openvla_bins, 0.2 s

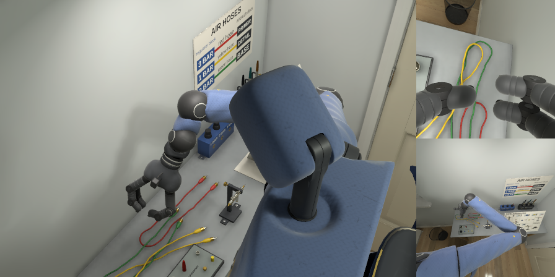R -186 216 1458, -44 82 37, -84 -52 16, 18, tips 0 -21 158, 15 19 160, -15 19 160. Base. Camera 1391, -1 -73 -68

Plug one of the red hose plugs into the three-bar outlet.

138 130 151 148 134 126 30 128 128 128 128 128 128 128 128 128 128 128 128
